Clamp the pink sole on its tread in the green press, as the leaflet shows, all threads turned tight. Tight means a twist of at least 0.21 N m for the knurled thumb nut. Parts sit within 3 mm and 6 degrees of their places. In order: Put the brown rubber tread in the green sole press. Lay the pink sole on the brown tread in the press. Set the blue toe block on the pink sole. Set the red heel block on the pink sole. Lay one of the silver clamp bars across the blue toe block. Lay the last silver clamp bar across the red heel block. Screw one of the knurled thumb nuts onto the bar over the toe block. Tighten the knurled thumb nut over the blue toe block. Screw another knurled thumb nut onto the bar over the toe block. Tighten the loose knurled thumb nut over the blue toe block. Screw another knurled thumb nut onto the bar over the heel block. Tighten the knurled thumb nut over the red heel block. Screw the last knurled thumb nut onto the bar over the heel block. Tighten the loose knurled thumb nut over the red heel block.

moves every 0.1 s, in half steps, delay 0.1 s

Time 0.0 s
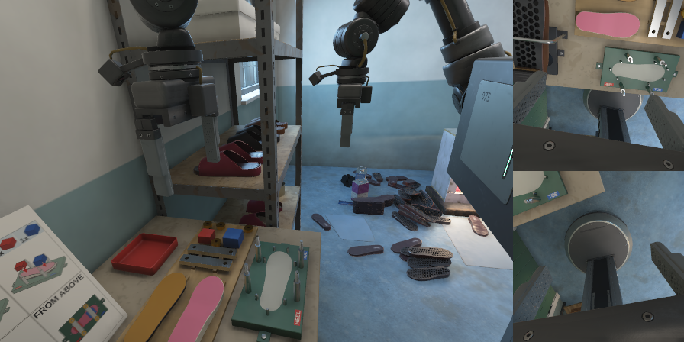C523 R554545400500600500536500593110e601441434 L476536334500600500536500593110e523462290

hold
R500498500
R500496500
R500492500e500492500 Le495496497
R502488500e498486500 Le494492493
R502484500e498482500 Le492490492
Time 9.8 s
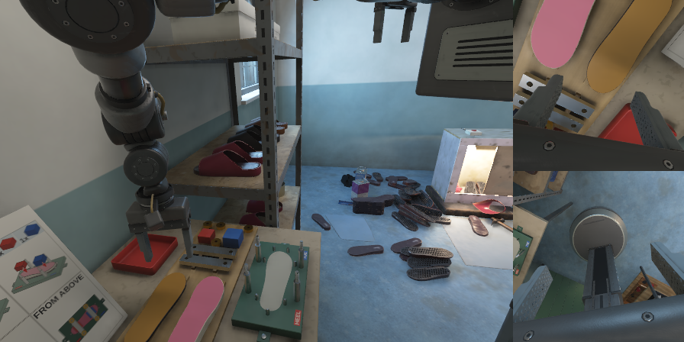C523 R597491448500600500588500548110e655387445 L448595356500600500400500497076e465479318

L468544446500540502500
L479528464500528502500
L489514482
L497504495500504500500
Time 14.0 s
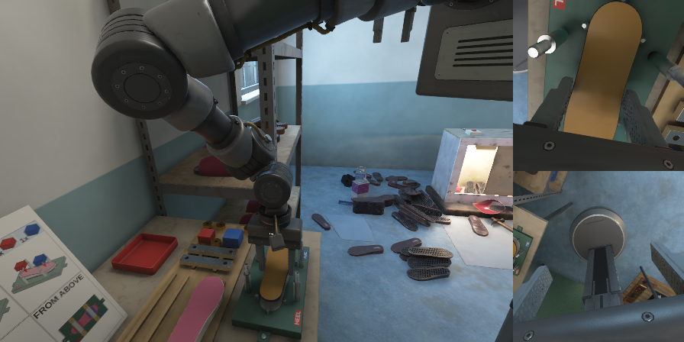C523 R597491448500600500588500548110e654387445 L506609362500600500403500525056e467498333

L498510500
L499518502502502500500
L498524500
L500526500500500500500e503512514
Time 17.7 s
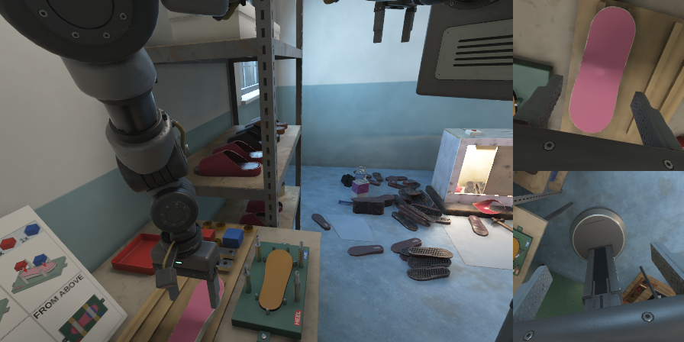C523 R597491448500600500588500548110e654387445 L465606340500600500403500525076e469483308

L500548502e496530532
L500532500500500500473
L501516498
hold
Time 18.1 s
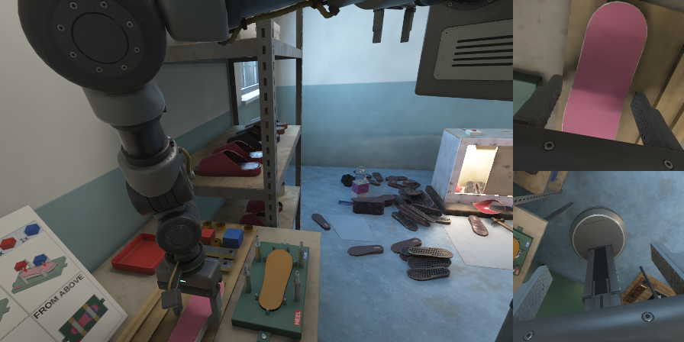C523 R596491449500600500588500548110e654387445 L465616340500600500403500525071e467489315

hold
hold
hold
L500480500
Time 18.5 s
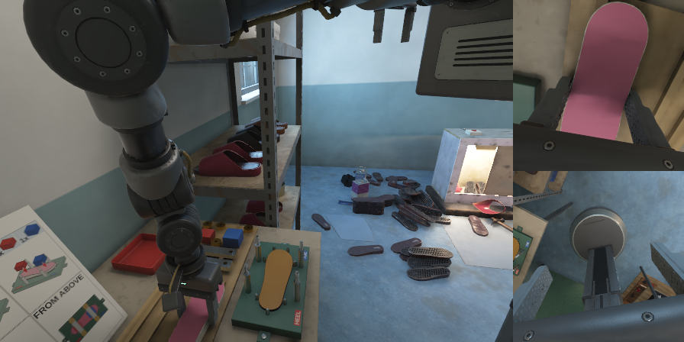C523 R597491449500600500588500548110e654387445 L465617340500600500403500525059e467489315

L500456500
L500424500
L504406501
L525410510
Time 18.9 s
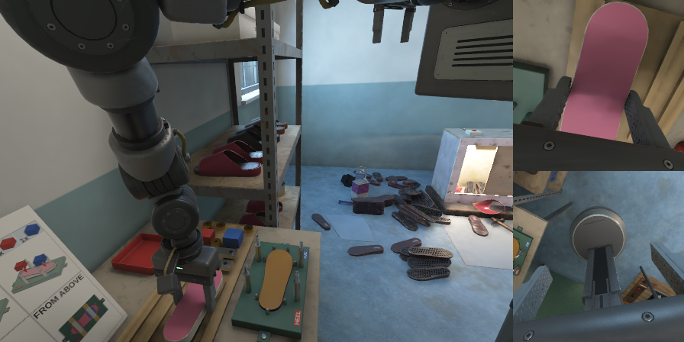C523 R596491449500600500588500548110e654387445 L465605340500600500403500525059e468484309

L549428525
L577458543
L596486554
L605498558
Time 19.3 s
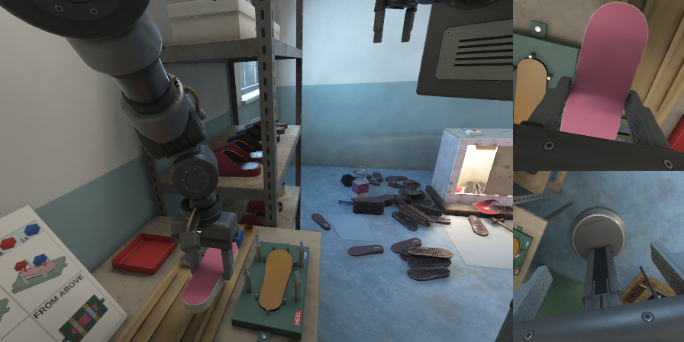C523 R597491448500600500588500548110e654387445 L477593346500600500403500524059e470478302

L608500560
L607502556e478536594
L602508553500502500500e481542608
L567540539
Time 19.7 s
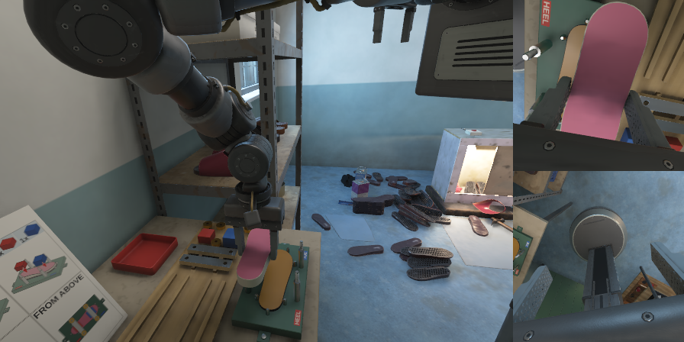C523 R597491449500600500588500548110e654387445 L499593358500600500403500525059e466485318

L535576518
L512576505
L502554500
L500526498
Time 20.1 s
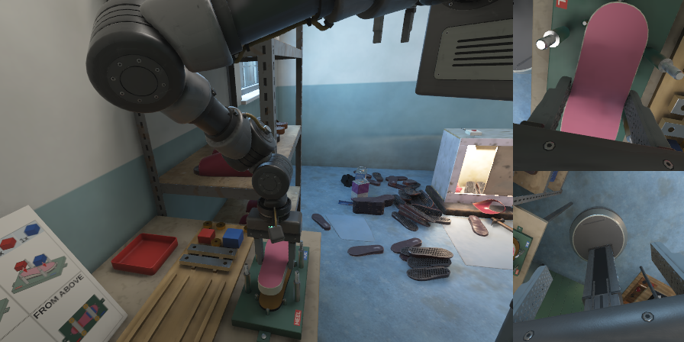C523 R597491449500600500588500548110e654387445 L506606362500600500403500525059e466496332

hold
hold
hold
hold
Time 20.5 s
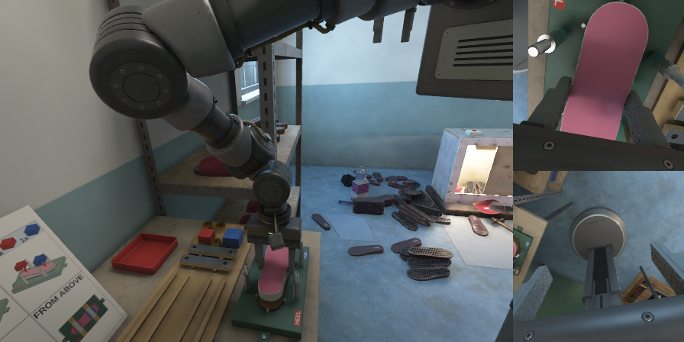C523 R597491449500600500588500548110e654387445 L506608362500600500403500525059e467498332

hold
L498508500
L498516500
L500520502
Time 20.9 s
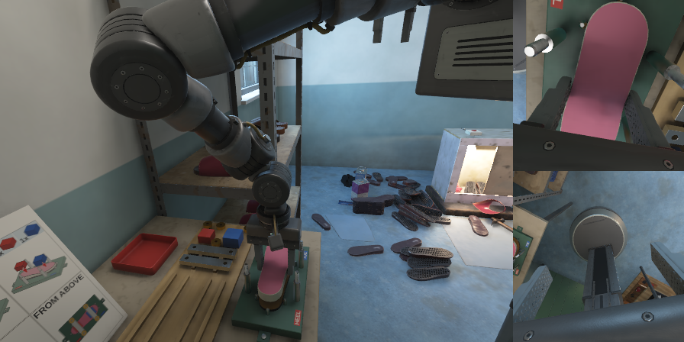C523 R597491448500600500588500548110e654387445 L506610362500600500403500525059e467498332

L500522500
L500520500
L500516500
hold
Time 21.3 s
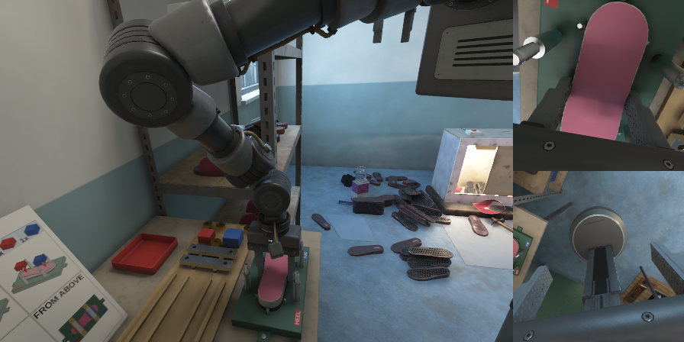C523 R597491449500600500588500548110e654387445 L506614362500600500403500525059e468501333

L502502500
hold
hold
L500502500500500500517
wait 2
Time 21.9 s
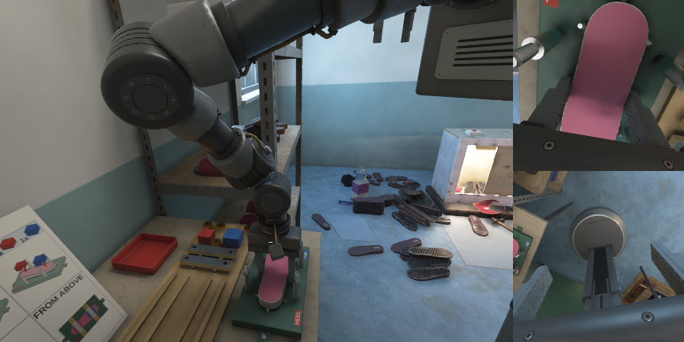C523 R597491449500600500588500548110e654387445 L506615362500600500403500525059e468501333

hold
L500496500
L500476500
L497452505500500500485
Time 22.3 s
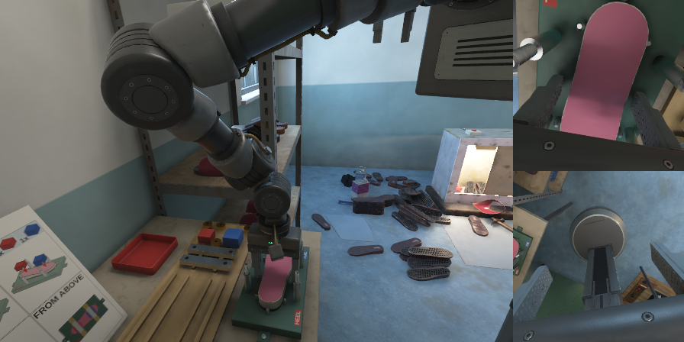C523 R597491449500600500588500548110e654387445 L506615362500600500403500525076e468502333

L486426520
L471414540
L451430568e484450529
L434458593
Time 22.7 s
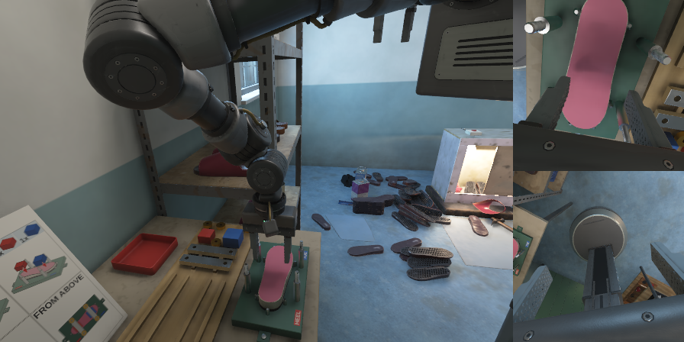C523 R597491448500600500588500548110e654387445 L503601366500600501403500525061e465493332

L427482605498498500500
L424494608
L427498603
L434502593
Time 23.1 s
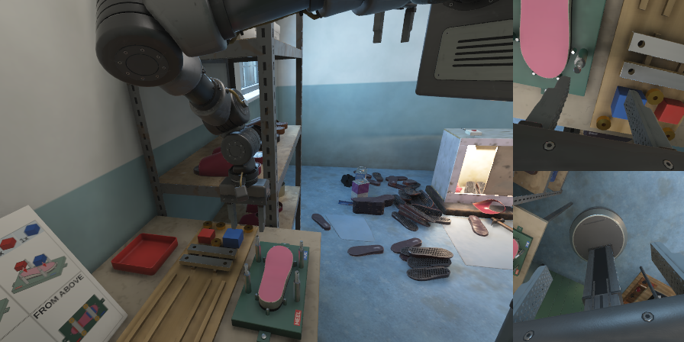C523 R597491449500600500588500548110e654387444 L488595387500600500403500524061e464489344

L452514565
L474526535
L489520513
hold
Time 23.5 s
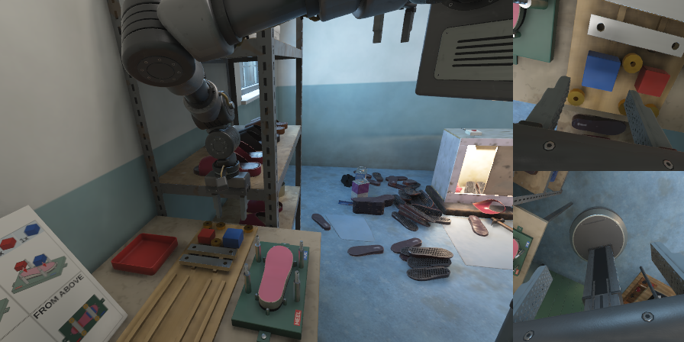C523 R597491449500600500588500548110e654387444 L478598401500600500403500525061e466491355

hold
hold
L502500500
hold
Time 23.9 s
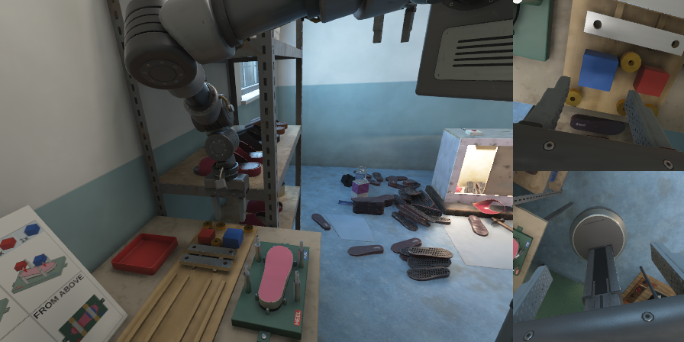C523 R597491448500600500588500548110e654387445 L477599402500600500403500525061e466491355

L502512500
L502530500
L502550500e510526514
L500564500e513532519
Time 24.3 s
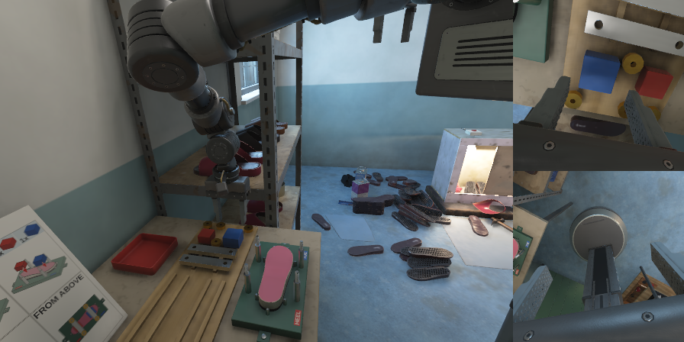C523 R597491449500600500588500548110e654387445 L478602402500600500403500525061e466493356

L500562500
L500546500
L500526500502500500478
L500510498
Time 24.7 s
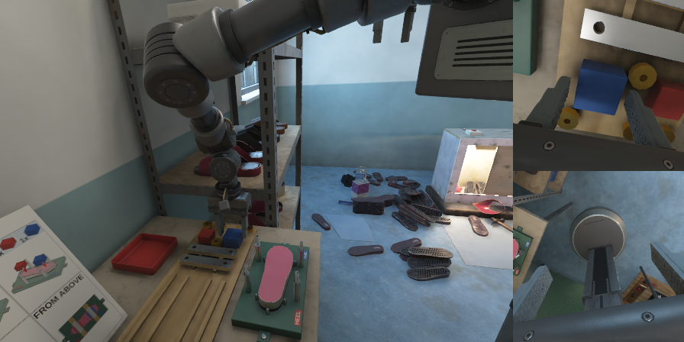C523 R597491449500600500588500548110e654387445 L478614402500600500403500525061e469500360

L500502500
hold
hold
hold
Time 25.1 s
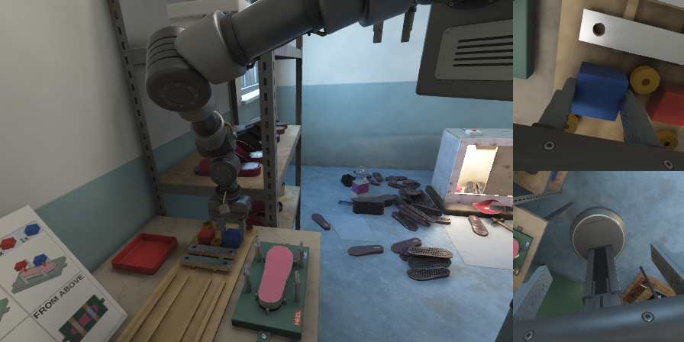C523 R597491448500600500588500548110e654387445 L478615402500600501403500525047e470501360

L500500500500500500491
hold
hold
L500478500
L500450500
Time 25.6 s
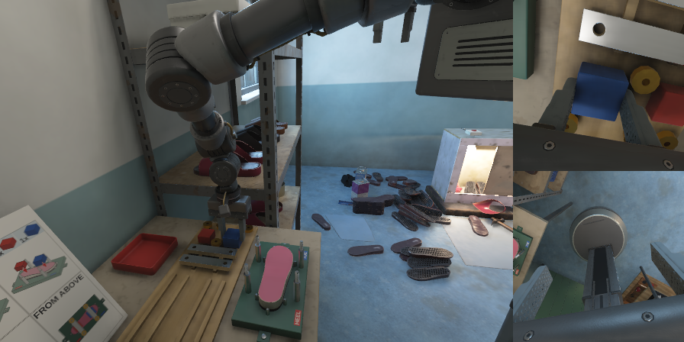C523 R597491449500600500588500548110e654387445 L478615402500600501403500525047e469501360

L502414500
L509390494
L528386479
L550398459
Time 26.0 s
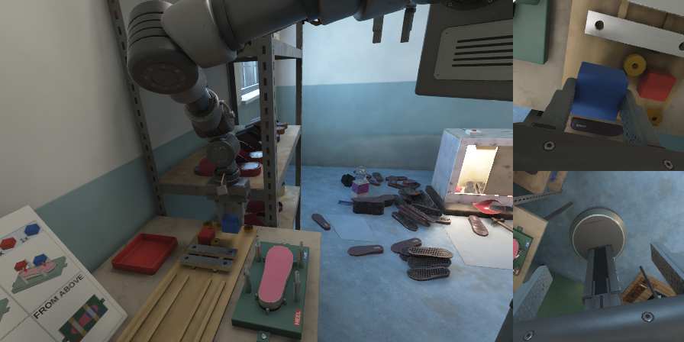C523 R596491449500600500588500548110e654387445 L478599401500600501403500525047e466491354

L575432438e489464457
L593470425
L600502420
L596528422
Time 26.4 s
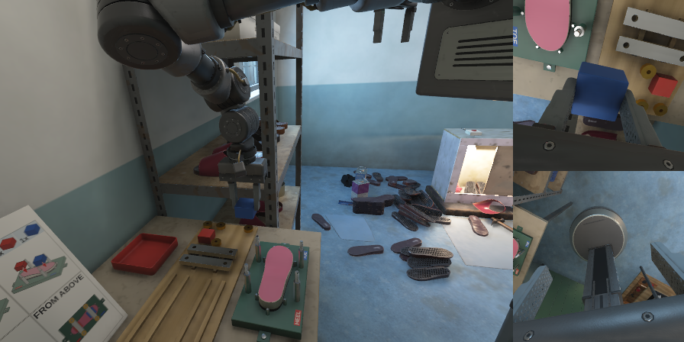C523 R597491449500600500588500548110e654387445 L492585390500600501403499525047e463484346

L574562440
L551586458
L526582479
L509560494
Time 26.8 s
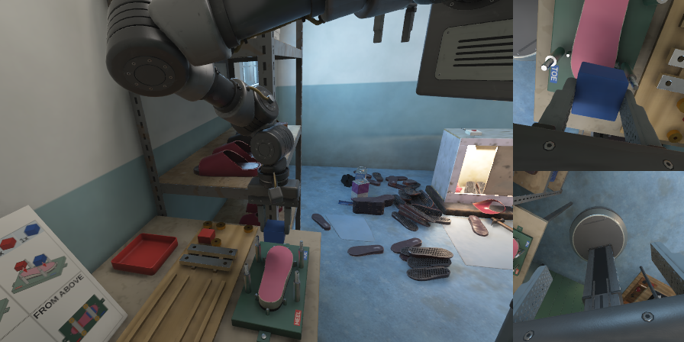C523 R597491449500600500588500548110e654387445 L508596377500600500403500525047e465494344

L500530500
Le500498506
hold
hold
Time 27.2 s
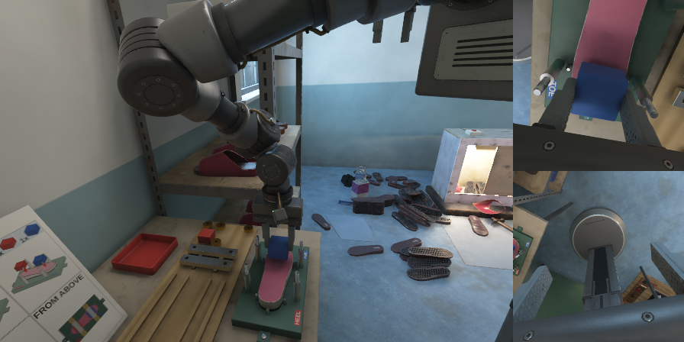C523 R596491449500600500588500548110e654387445 L509604376500600501403500525047e467499345

L501508498498502500500
L501516496
L500520498
L500516500
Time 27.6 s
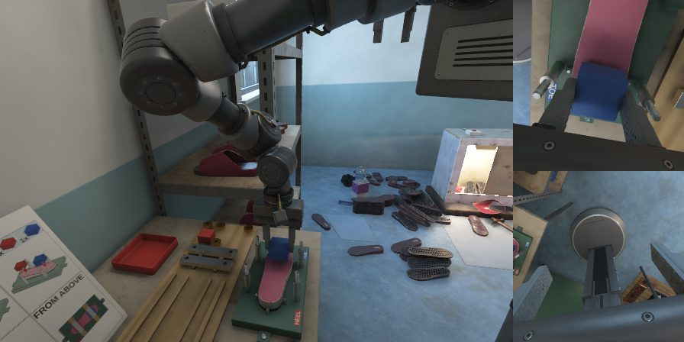C523 R597491449500600500588500548110e654387445 L509606375500600500403500525047e467500346

L500510500
hold
hold
hold
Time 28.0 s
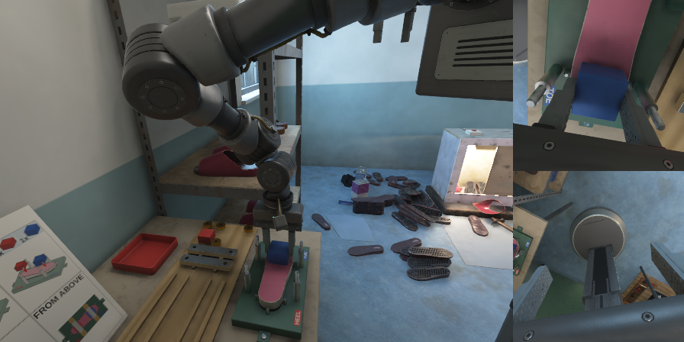C523 R597491449500600500588500548110e654387445 L509608375500600500403500525047e468501346

L500502500500500500513
hold
hold
hold
L500496500
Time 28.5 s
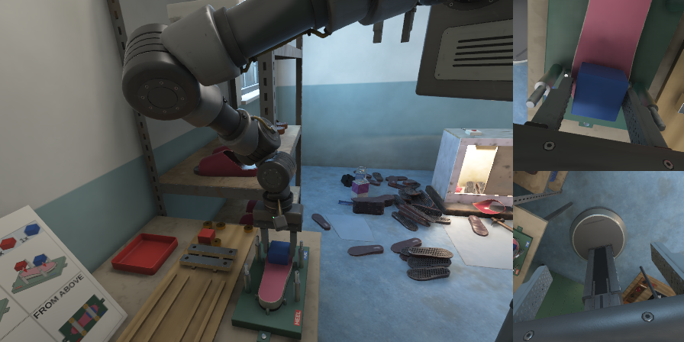C523 R597491449500600500588500548110e654387445 L509608375500600500403500525060e468501346

L500476500
L500450500500498500494
L495418503500494500500
L483402513500484500500
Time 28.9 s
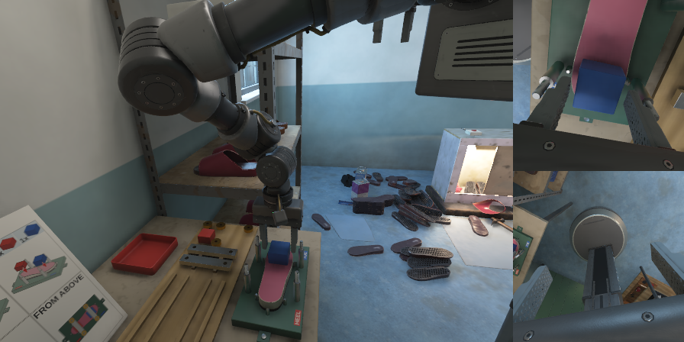C523 R597491449500600500588500548110e654387445 L509603375500600500403500525060e467498345

L446434532500454500500
L410486553498422500500
L391516566498406500500
L385524570500404500500e501498520
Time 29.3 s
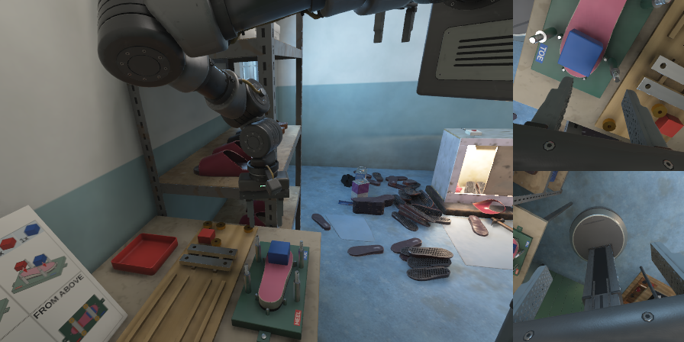C523 R597491448500600500588500548110e654387445 L499591382500600500400500493054e464489342

L387526567502404500500e502504526
L391526566500404502500e505510538
L394526563500406502500e509520551
L400524562500412502500
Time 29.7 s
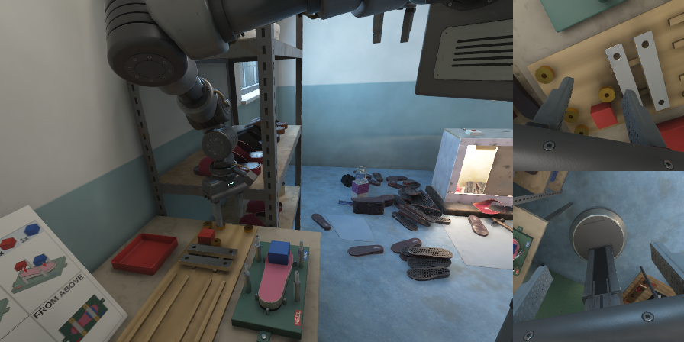C523 R596491449500600500588500548110e654387445 L475596396501600500429500430054e465490348

L421518546500432502500
L444514532500452502500
L475508515500476502500
L493502506
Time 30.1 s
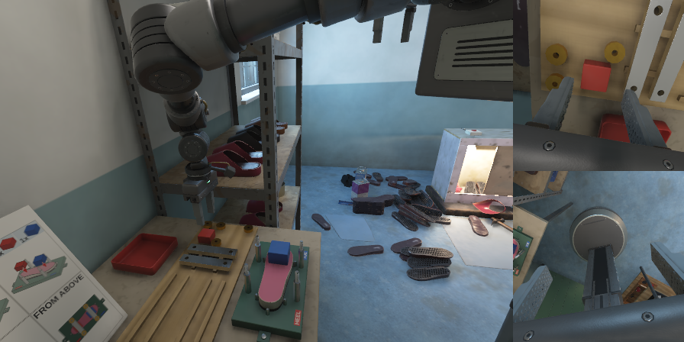C523 R597491449500600500588500548110e655387444 L458600406500600500473500404054e467494358

L500498500
hold
L500502500
L500520500
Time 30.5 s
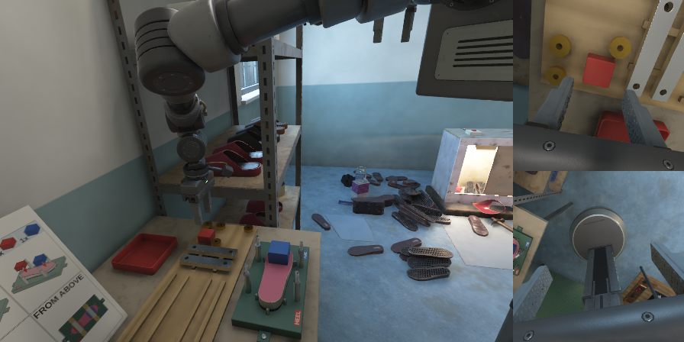C523 R597491448500600500588500548110e655387444 L457600407500600500476500403054e467495359

L500542500
L502560500
L502566501
L502556500500502500500
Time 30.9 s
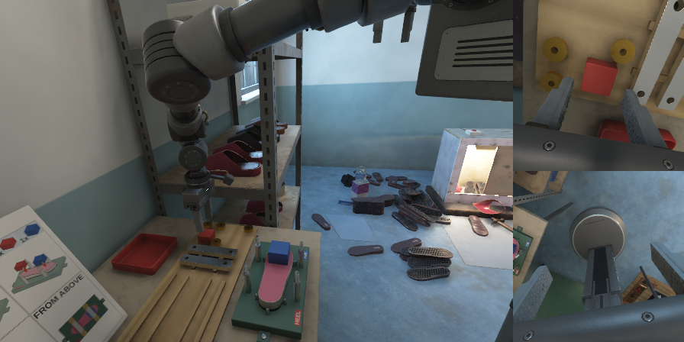C523 R597491449500600500588500548110e655387444 L457608407500600500476500403054e469499361

L500536500500502500477
L500518500
hold
hold
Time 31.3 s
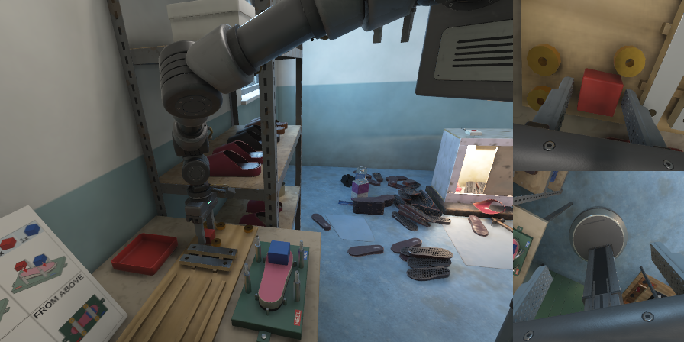C523 R597491449500600500588500548110e655387444 L457617407500600500475500403052e473505365

hold
hold
L500500502500500500491
hold
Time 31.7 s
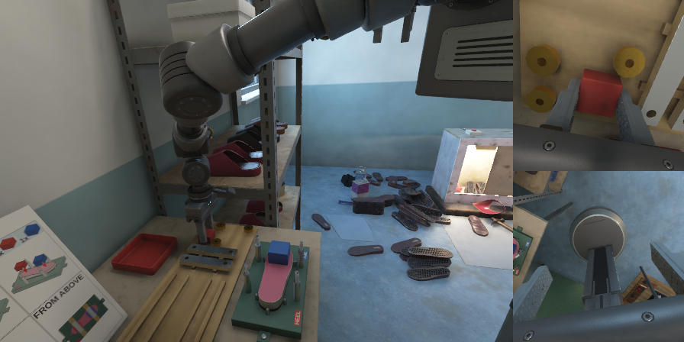C523 R597491449500600500588500548110e655387444 L457617407500600500475500403039e473505364

hold
hold
L500476498
L500450498
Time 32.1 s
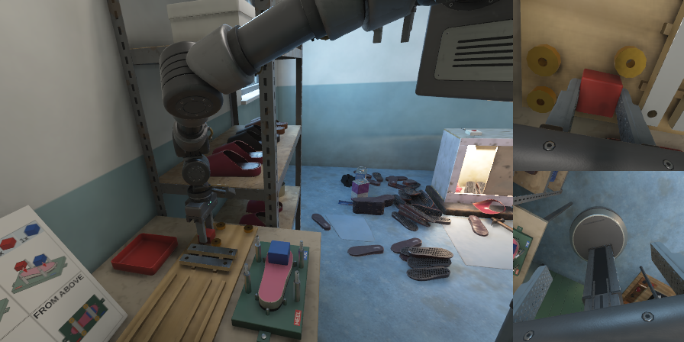C523 R597491449500600500588500548110e655387444 L457617407500600500475500403039e473505365

L501416498
L510396489
L527392468e470430435
L548410443e475440424
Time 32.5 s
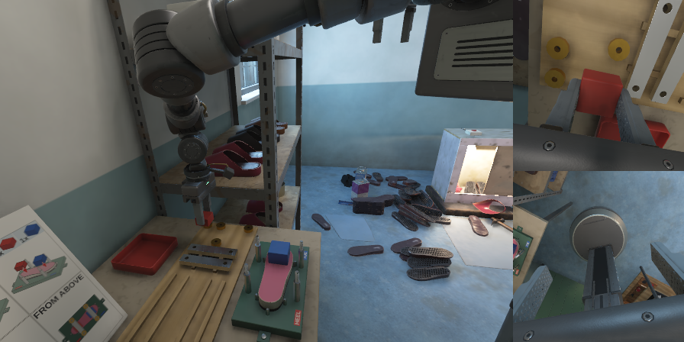C523 R597491449500600500588500548110e654387445 L458598406499600500475500403039e467495358

L567444420
L578476406
L582494399
L584500399
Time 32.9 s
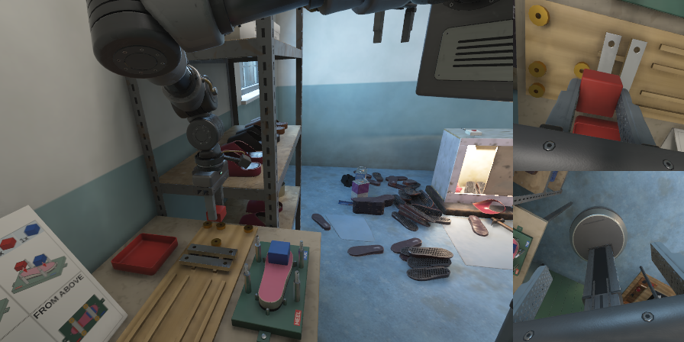C523 R597491449500600500588500548110e654387445 L472588389499600500475500403039e464487340

L584502399
L584502401
L584504401
L581512404
